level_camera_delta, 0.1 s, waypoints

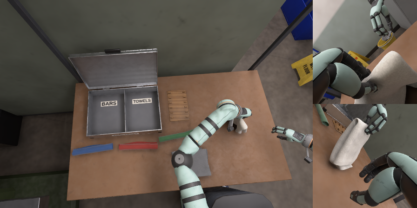R 629 929 175, -26 94 22, -72 -34 61, 28, tips 13 19 104, 18 60 105, 3 59 105. L 437 880 255, 21 98 5, -96 22 -17, 3, tips 13 -26 105, 19 -42 105, 3 -41 106. Base. Camera 1891, 0 94 35, 100 0 0

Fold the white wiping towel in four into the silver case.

R500500501500501500499t500500500i500501500m500500500 L486511494501500498497t504464483i496523486m502513493 B501500500
